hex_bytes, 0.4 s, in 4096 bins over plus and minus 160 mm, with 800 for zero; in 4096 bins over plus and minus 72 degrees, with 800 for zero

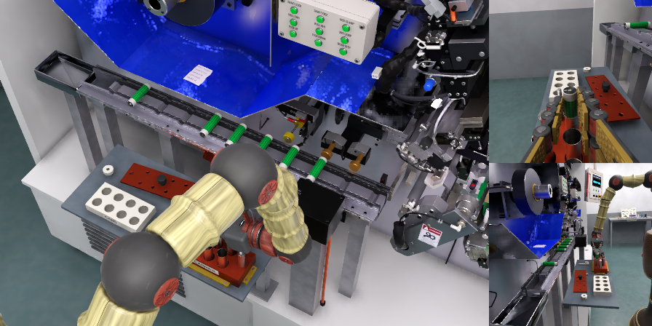R -150 1312 907, -83 29 49, 51 1 86, 19. Base. Camera 1428, -2 78 63, 100 2 0

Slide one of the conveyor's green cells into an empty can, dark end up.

8008008008027FE802BDB800800800
